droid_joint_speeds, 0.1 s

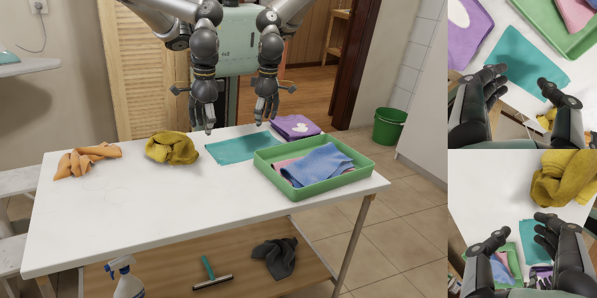R joints 135 41 -133 102 -74 30 -38, 532 -295 949, 0 0 -100, -100 -1 0, 40, tips 0 -30 145, 23 28 147, 0 28 147, -23 28 147. L joints 131 -4 -122 95 -51 38 -41, 484 -67 916, 0 -1 -100, 63 -78 0, 51, tips 0 35 145, 23 -34 147, 0 -34 147, -23 -34 147. Torso joints 604. Base. Camera 1327 -592 1374, -78 36 -51, 40 92 3

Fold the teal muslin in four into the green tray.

[0.00, 0.00, 0.00, 0.00, 0.00, 0.00, 0.00, 0.68, 0.000, 0.000, 0.000, 0.000, 0.000, 0.000, 0.000, 0.000, 0.000, 0.000, 0.000, 0.000, -0.04, -0.18, -0.09, -0.09, 0.15, 0.01, -0.48, 0.56, 0.000, 0.012, 0.000, 0.000, -0.013, 0.000, 0.000, -0.013, 0.000, 0.000, -0.013, 0.000, 0.000, 0.000, 0.000, 0.00]
